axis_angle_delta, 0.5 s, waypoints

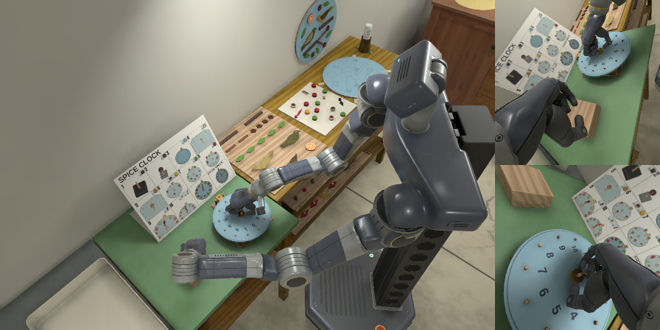R 524 -29 45, 0 -1 -100, 100 -1 0, 18, tips 17 24 106, 17 70 108, 7 43 73, -10 41 64, -22 39 58. L 616 220 157, 0 0 -100, -14 99 0, 9, tips 17 -30 106, 18 -64 108, 7 -44 74, -10 -40 66, -21 -39 60. Base. Camera 353 738 1296, 11 -62 -77, -99 -9 -7

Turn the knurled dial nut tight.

right position: 0.3 0.2 0.0; rotation: 0.00 0.01 1.00 60.5; gripper: 1.8; thumb: 0.0 0.0 0.0; index: 0.0 0.0 0.0; middle: 0.0 0.0 0.0; ring: 0.0 0.0 0.2; little: 0.1 0.0 0.2
left position: 0.0 0.0 0.0; rotation: 1.00 0.01 -0.02 0.1; gripper: 0.9; thumb: 0.0 0.0 0.0; index: 0.0 0.0 0.0; middle: 0.0 0.0 0.0; ring: 0.0 0.0 0.0; little: 0.0 0.0 0.0
base: 0.0 0.0 0.0
